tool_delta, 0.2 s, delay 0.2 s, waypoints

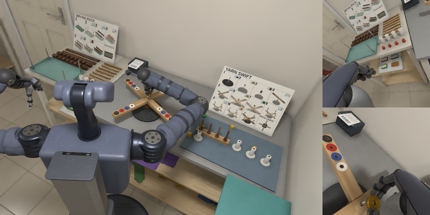R -18 846 1006, 0 100 0, 36 0 93, 23, tips 14 27 124, 23 65 125, 5 66 125, -10 43 56, -22 42 51. L -581 767 831, 0 100 0, -1 0 -100, 96, tips 15 12 123, 21 -106 124, 4 -106 125, -13 -107 122, -28 -104 102. Base. Camera 1009, 5 69 72, 100 -7 0

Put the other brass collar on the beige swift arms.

R507503504500500500486t503520494i498489497m501490496r500500500l501499501 L500501500
